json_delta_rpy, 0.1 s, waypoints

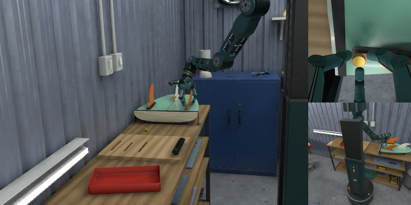R 435 -299 119, 1 -2 -100, -50 -87 1, 32, tips 0 -24 153, 21 12 152, -21 12 152. Base. Camera 202 1680 587, 21 -95 -22, -98 -20 -4

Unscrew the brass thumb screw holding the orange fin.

{"arm": {"position": {"x": 0.2, "y": 0.9, "z": -0.1}, "rotation": {"roll": 0.9, "pitch": 0.5, "yaw": -39.4}, "grip": 0.22, "index": {"index_x": 0.1, "index_y": -0.1, "index_z": 0.1}, "middle": {"middle_x": 0.2, "middle_y": 0.0, "middle_z": -0.2}}}
